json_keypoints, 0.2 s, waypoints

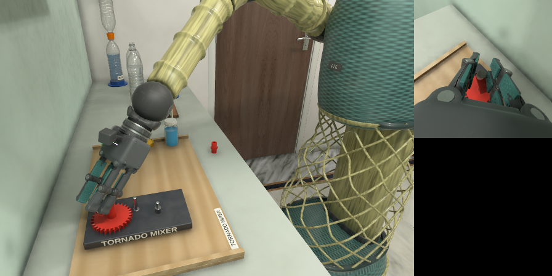R 1023 259 116, 62 30 -72, 44 -90 1, 27. Camera 971 745 478, -32 -83 -45, -93 36 0
{"arm": {"points": [948.6, 222.6, 202.9, 1013.1, 279.5, 116.1, 1033.6, 237.7, 116.3]}}

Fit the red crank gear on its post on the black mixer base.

{"arm": {"points": [949.1, 223.7, 203.3, 1012.2, 283.7, 116.5, 1035.8, 235.5, 116.9]}}
